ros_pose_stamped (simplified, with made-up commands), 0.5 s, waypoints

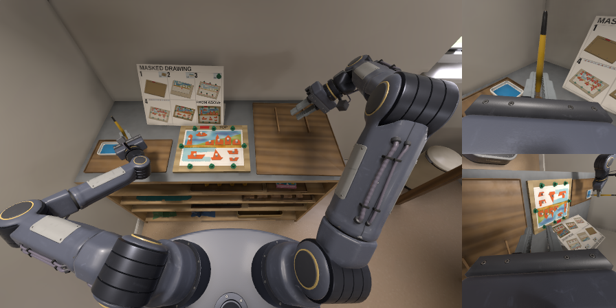R 560 -246 271, -1 64 -77, -1 77 64, 28. L 571 465 140, 81 58 -10, 58 -81 0, 12. Base. Head 0 56. Camera 45 0 767, 56 0 -83, 0 -100 0
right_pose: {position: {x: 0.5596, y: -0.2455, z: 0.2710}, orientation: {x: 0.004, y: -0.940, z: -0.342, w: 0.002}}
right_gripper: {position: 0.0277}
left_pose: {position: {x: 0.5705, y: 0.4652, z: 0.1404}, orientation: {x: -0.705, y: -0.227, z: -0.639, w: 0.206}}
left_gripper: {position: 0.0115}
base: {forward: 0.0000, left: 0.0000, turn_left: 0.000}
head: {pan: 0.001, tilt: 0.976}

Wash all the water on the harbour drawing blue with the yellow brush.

right_pose: {position: {x: 0.5595, y: -0.2451, z: 0.2712}, orientation: {x: 0.004, y: -0.940, z: -0.342, w: 0.002}}
left_pose: {position: {x: 0.5736, y: 0.5574, z: 0.1333}, orientation: {x: -0.705, y: -0.227, z: -0.639, w: 0.206}}
left_gripper: {position: 0.0000}
head: {pan: 0.002, tilt: 0.976}
